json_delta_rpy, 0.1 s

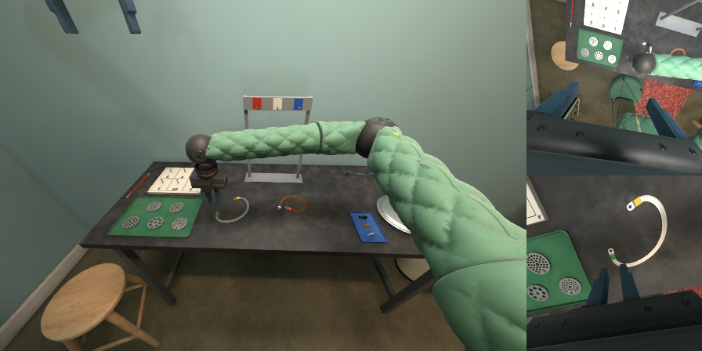R 589 199 87, 0 -1 -100, -1 -100 1, 19. L 559 317 569, 0 0 -100, 0 -100 0, 110. Camera 147 8 555, 78 2 -62, 3 -100 0

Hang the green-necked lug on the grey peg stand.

{"right": {"position": {"x": 0.0, "y": 0.5, "z": -10.6}}, "left": {"position": {"x": 0.0, "y": -0.2, "z": 0.0}}}
